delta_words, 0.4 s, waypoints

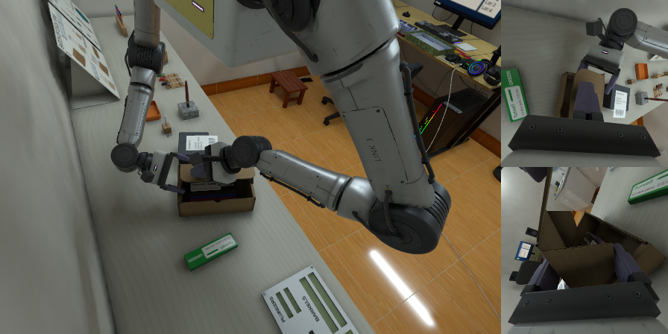R -122 653 524, 96 26 -6, -23 68 -70, 84. L -71 555 457, -72 68 14, -16 -35 92, 0. Base. Camera 1539, 9 75 66, 99 -12 0

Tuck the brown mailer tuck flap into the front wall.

R left 1 down 3 away 3 tipaway 1 open 4 L left 2 down 38 away 4 cw 8 open 1 B500500500
